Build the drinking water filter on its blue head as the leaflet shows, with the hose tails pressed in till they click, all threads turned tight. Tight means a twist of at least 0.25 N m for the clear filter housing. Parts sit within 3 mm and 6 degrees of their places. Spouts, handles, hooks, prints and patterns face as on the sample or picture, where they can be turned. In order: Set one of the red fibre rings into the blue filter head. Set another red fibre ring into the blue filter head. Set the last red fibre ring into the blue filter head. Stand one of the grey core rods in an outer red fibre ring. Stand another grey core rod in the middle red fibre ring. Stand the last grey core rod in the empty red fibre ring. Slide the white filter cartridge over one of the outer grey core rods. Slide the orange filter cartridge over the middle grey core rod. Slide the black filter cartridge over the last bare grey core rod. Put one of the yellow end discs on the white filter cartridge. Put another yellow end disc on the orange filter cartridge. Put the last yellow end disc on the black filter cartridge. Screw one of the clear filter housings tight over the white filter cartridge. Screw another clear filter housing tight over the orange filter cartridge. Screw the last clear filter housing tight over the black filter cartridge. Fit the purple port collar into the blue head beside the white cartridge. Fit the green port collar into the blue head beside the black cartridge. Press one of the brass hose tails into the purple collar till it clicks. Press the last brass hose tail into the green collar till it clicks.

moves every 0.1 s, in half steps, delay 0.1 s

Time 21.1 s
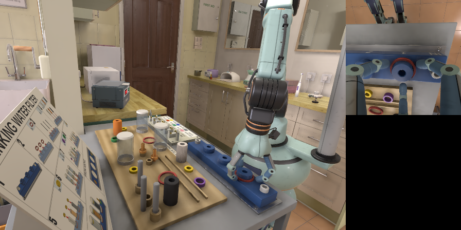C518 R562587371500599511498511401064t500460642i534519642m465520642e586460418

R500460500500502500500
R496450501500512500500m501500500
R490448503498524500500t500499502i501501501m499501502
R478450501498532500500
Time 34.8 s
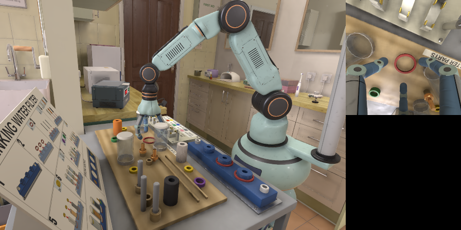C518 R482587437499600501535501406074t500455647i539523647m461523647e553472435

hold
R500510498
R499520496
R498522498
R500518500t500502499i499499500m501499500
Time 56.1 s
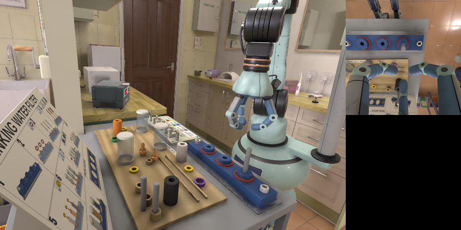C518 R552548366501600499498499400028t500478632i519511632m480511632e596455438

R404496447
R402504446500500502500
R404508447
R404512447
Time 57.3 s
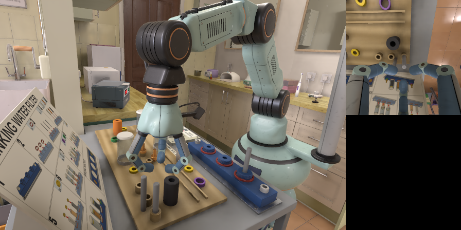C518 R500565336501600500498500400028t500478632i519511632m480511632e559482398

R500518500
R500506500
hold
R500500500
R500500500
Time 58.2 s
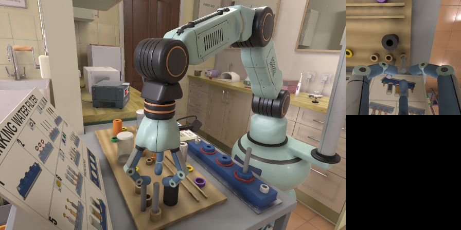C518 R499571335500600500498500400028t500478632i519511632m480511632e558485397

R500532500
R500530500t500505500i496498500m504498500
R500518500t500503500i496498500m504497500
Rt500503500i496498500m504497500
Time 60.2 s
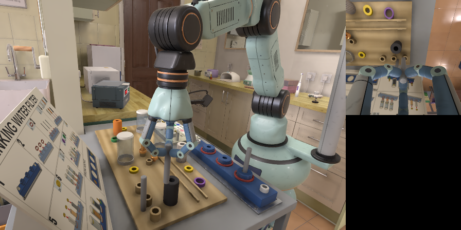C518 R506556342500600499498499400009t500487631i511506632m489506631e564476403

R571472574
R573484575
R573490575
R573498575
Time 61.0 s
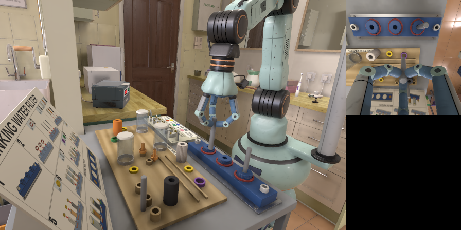C518 R536551374499600499498499400009t500487631i511506632m489506631e591456432

R567530570
R553542556
R537548537
R520542519
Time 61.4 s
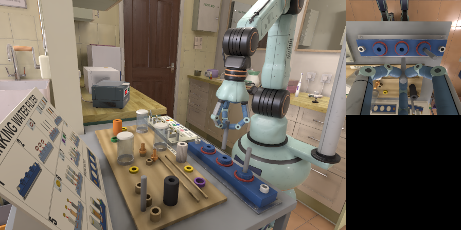C518 R549559388500600499498499400009t500487631i511506632m489506631e602454443

R509532509
R502516502
R500506500
hold
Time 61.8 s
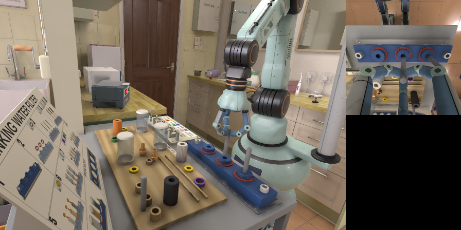C518 R551564389500600500498500400009t500487631i511506632m489506631e602454443

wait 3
R502502502
R502506502
R502508502
R502508502
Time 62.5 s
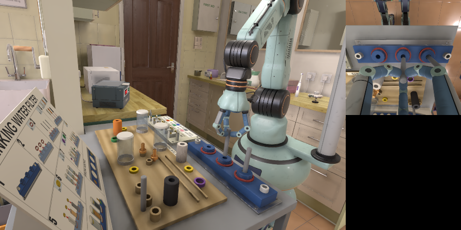C518 R551565390500600500498500400009t500487631i511506632m489506631e601454443

R502508502502500500500
R502510500
R500512500
R498510500500500498500
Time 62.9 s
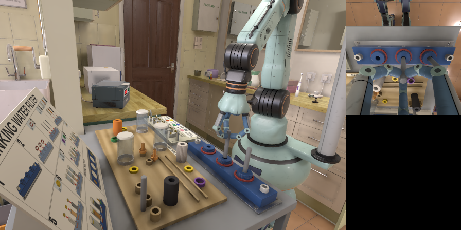C518 R552567390500600501498501400009t500487631i511506632m489506631e601454442

R500510500
R500512500
R500512500
R500510500
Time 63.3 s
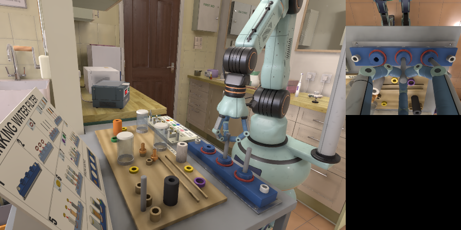C518 R552570390501600501498501400009t500487631i511506632m489506631e599454441

R500510500
R500510500i494498497m505496497
R500512500
R500500500
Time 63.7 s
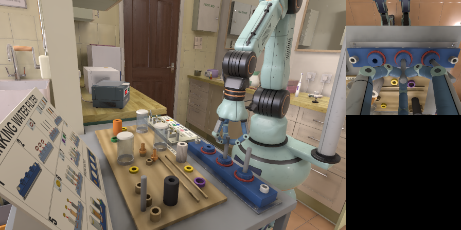C518 R552572390501600501498501400009t500487631i511506632m489506631e598454439

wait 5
Ri495497497m505497497
Rt500501499i498499499m502499499
Rt500499500i501500500m499500500
R500500500t500497500i502501500m498501500
Rt500496500i504502500m496502500
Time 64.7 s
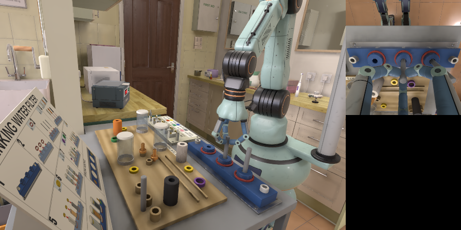C518 R552572390501600501498501400011t500486632i511507632m488506632e598454439

Rt500492500i508505500m493504500
Rm494504501
Rt500496501i505503501
hold
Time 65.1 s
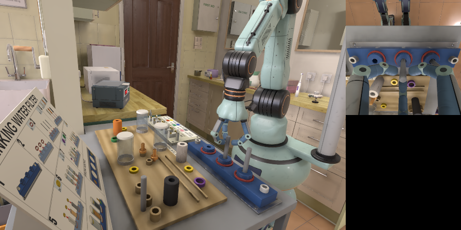C518 R552572390501600501498501400026t500479632i518511632m482510632e598454439

Rm500501500
hold
hold
hold
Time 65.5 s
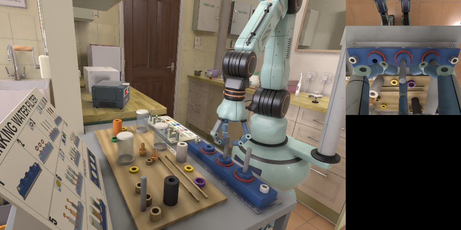C518 R552572390501600501498501400028t500478633i519511633m481511633e598454439

hold
hold
hold
hold
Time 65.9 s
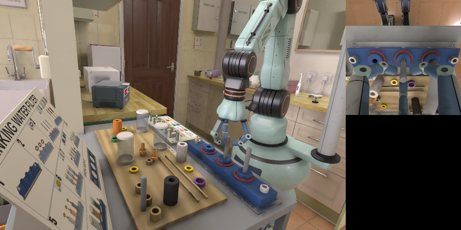C518 R552572390501600501498501400028t500478633i519511633m481511633e598454439

hold
hold
R500496500
R500480500
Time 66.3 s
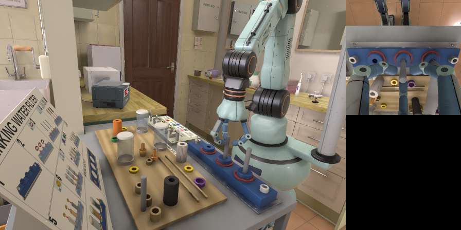C518 R552572390501600501498501400028t500478633i519511633m481511633e598454439

R500458500
R498430498
R491414493
R473416478
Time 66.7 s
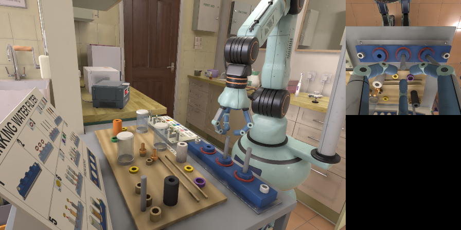C518 R551560390501600501498501400028t500478633i519511633m481511633e602454444

R451432461
R433458446
R422480437
R418494434
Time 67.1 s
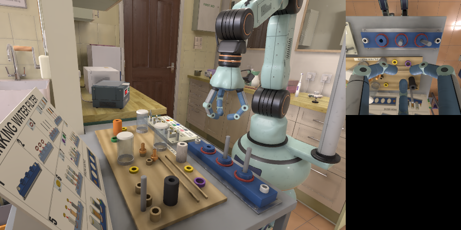C518 R540547381501600501498501400028t500478633i519511633m481511633e599454440

R420500435
R420504435
R418506434
R418510434
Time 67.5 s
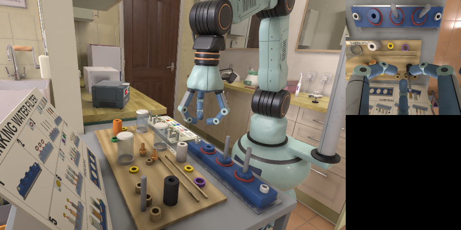C518 R522547366502600501498501400028t500478633i519511633m481511633e584459426

R420514437
R422520439497500504500
R424528439
R429540442
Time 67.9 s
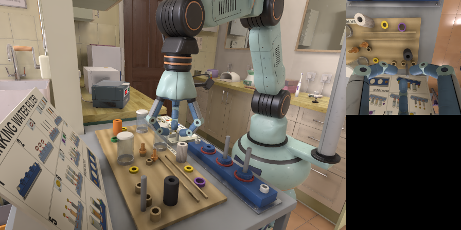C518 R505551352501600501498501400028t500478633i519511633m481511633e569469412

R436552449
R453560461
R469562474
R484550488
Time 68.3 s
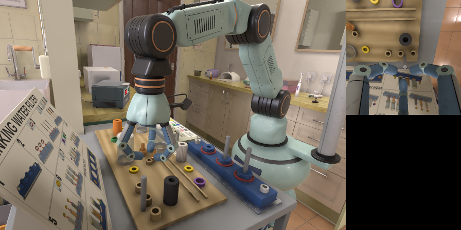C518 R493563343501600501498501400028t500478633i519511633m481511633e557482401

R495534495
R500518500
hold
R500500500
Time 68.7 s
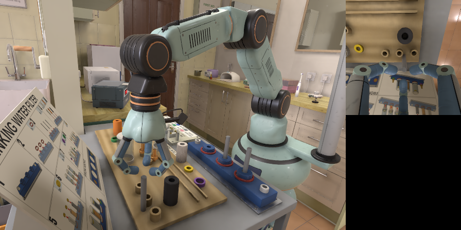C518 R491569342500600501498501400028t500478633i519511633m481511633e554486399

hold
R500502498
R499512496
R499522494
R499530494
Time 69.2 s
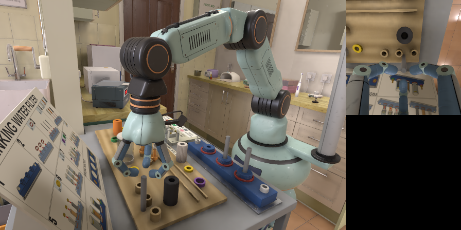C518 R491571341500600500498500400028t500478633i519511633m481511633e554486398

R500534498t500505500i496497500m504497500
R500530500
R500522500t500505500i496497500m504498500
R500510500t500504500i495497500m505498500
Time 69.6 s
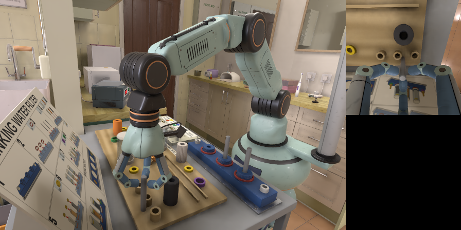C518 R491577341500600501498501400020t500482633i516509633m484509633e553488397

Rt500504500i495498500m504498500
R500500500t500504500i495498500m504497500
Rt500504500i495497500m504497500
Rt500500499i499499499m501499499
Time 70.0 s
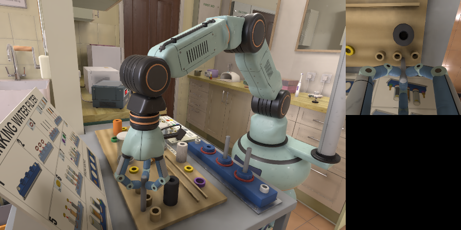C518 R491578341500600500498500400011t500487633i511507633m488507633e553489397

Rt500501498i497498497m504498497
Rt500504497i494497495m506497495
Rt500505497i493496495m507496495
R500496500
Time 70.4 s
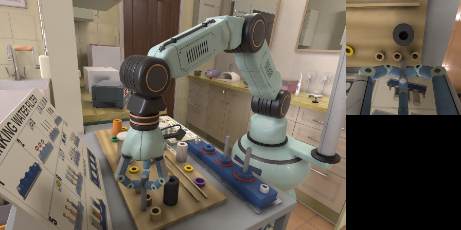C518 R491578340500600500498500400009t500487632i511506632m489506632e553489397

R500484500
R500468500
R502456502
R505450507
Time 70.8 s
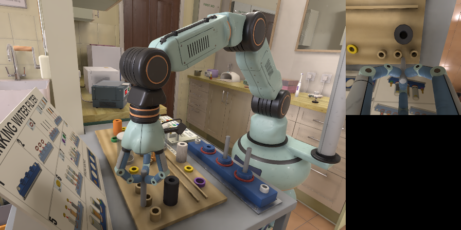C518 R491573341500600500498500400009t500487632i510506632m489506632e553488397

R515436522
R531426541
R546438561
R556454576
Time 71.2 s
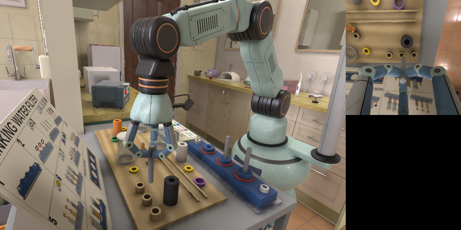C518 R496559347500600500498500400009t500487632i510506632m489506632e558480403

R561470583
R561480585
R563490585
R563496587
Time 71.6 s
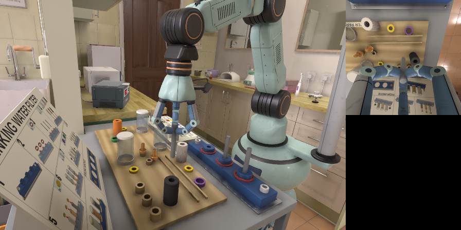C518 R509553365499600500498500400009t500487632i510506632m489506632e572465417

R565498588
R565502588
R563506585
R563510585
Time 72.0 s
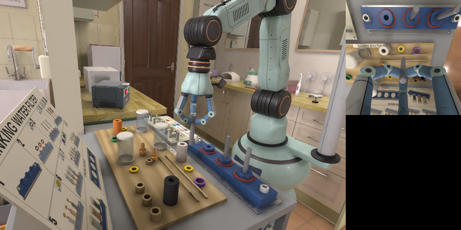C518 R523553384499600500498500400009t500487632i510506632m489506632e587457430

R563516585
R559522583
R551532570
R539538552
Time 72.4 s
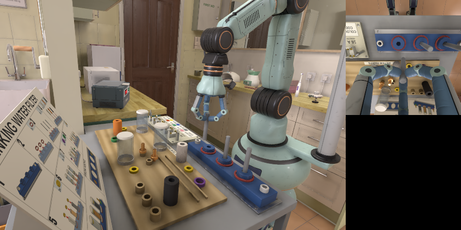C518 R536557402499600500498500400009t500487632i510506632m489506632e602454441

R524538532
R510532514
R503518505500500500500
hold
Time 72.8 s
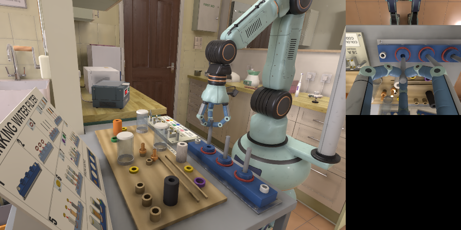C518 R541565408500600500498500400009t500487632i510506632m489506632e606454442

hold
hold
hold
R500504502
R503508505
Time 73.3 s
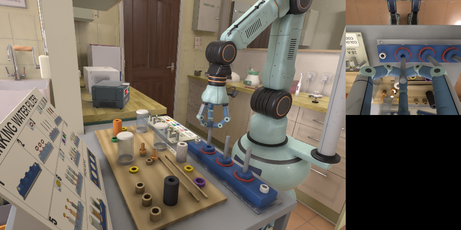C518 R541565408500600500498500400009t500487632i510506632m489506632e606454442

R503508505
R502508502
R500510500
R500510500502500498500
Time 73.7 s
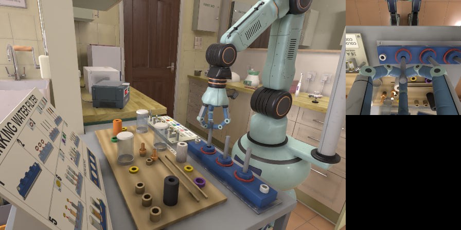C518 R542567409500600500498500400009t500487632i510506632m489506632e606454442

R500510500
R500510500
R500512500
R500512498
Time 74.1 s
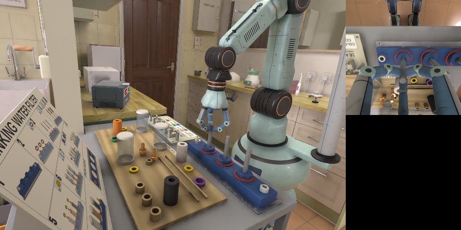C518 R542569409500600501498501400009t500487632i510506632m489506632e604454441

R500512498
R500510500
R500510500
R500510500
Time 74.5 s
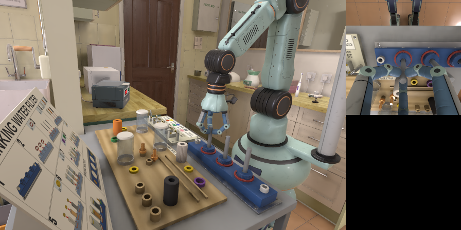C518 R542572409500600501498501400009t500487632i510506632m489506632e602454440

R500512500
R500498500
hold
hold
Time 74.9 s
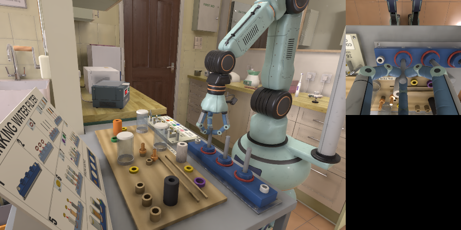C518 R542572409500600501498501400009t500487632i510506632m489506632e602454440

hold
R500500500
hold
Rt500502498i497498498m503498498
Rt500500501i499500500m501500500
Rt500498500i502501500m498501500
Rt500496500i504502500m496502500
Rt500491500i508505500m493504500
R500500500m493504500
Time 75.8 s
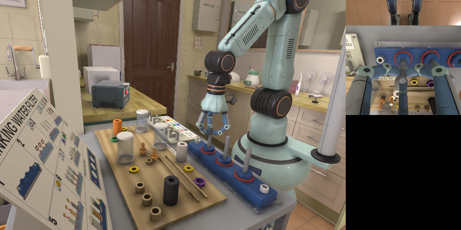C518 R542572409500600501498501400015t500484632i513507632m486507632e602454440

Rt500496500
Rm498502500
hold
hold
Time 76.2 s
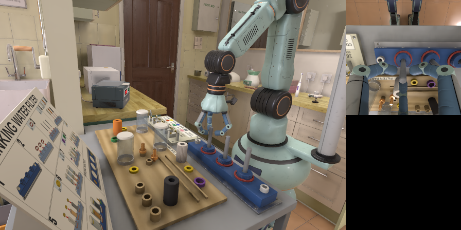C518 R542572409500600501498501400028t500478632i519511632m481511632e602454440

hold
hold
hold
hold
